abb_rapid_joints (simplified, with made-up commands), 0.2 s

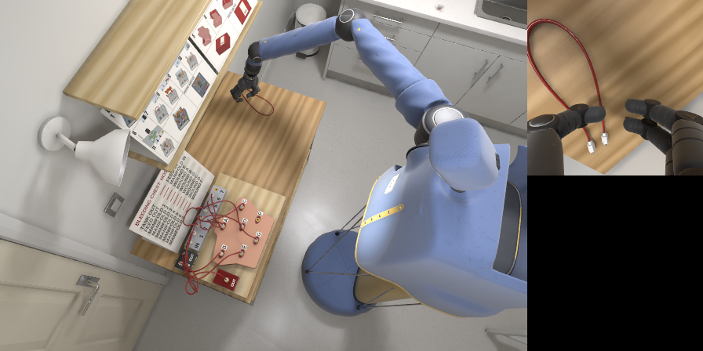R joints 81 50 -113 68 -46 6 66, 898 -539 880, 21 11 -97, 67 71 22, 26, tips 0 -25 158, 15 23 160, -15 23 160. Torso joints 917. Base. Camera 389 439 2438, 14 -35 -93, -93 -37 0
MoveAbsJ [80.7,49.7,-113.1,68.0,-46.1,6.3,66.1], v10, fine, tool0;
g_MoveTo 26.0;
Set_thumb [0.0,-25.1,158.4];
Set_index [15.2,23.2,160.0];
Set_middle [-15.2,23.4,159.8];
Set_torso [917.2];
Set_base [0.0,0.0,0.0];

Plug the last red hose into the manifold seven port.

MoveAbsJ [80.3,43.7,-115.4,54.5,-49.1,12.1,58.4], v300, fine, tool0;
Set_thumb [0.0,-25.3,158.4];
Set_index [15.2,23.1,159.9];
Set_middle [-15.2,23.4,159.9];
Set_base [0.1,0.0,0.0];
